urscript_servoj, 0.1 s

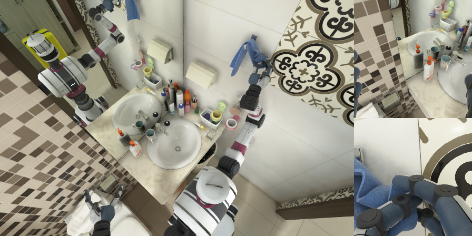R joints 153 81 109 114 5 102 -73, 212 -648 1623, 21 -93 31, -97 -22 0, 0, tips 0 3 140, 23 -14 139, 0 11 150, -23 -4 141. L joints 140 81 105 117 -70 -73 101, 435 304 1412, 78 -48 -39, -56 -82 -12, 126, tips 0 76 145, 23 -74 147, 0 -74 147, -23 -74 147. Torso joints 216. Camera 71 167 2275, 36 -37 -86, -76 -65 -4
servoj([2.6634, 1.4147, 1.9026, 1.9869, 0.0930, 1.7764, -1.2803]) # right
rq_move(255) # right
set_thumb([0.000, 0.003, 0.140]) # right
set_index([0.023, -0.014, 0.139]) # right
set_middle([0.000, 0.011, 0.150]) # right
set_ring([-0.023, -0.004, 0.141]) # right
servoj([2.4465, 1.4168, 1.8325, 2.0482, -1.2145, -1.2720, 1.7579]) # left
rq_move(0) # left
set_thumb([0.000, 0.076, 0.145]) # left
set_index([0.023, -0.074, 0.147]) # left
set_middle([0.000, -0.074, 0.147]) # left
set_ring([-0.023, -0.074, 0.147]) # left
set_torso([0.216])

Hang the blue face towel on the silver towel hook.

rq_move(223) # right
set_thumb([0.000, -0.022, 0.147]) # right
set_index([0.023, -0.005, 0.140]) # right
set_middle([0.000, 0.014, 0.148]) # right
set_ring([-0.023, 0.009, 0.145]) # right
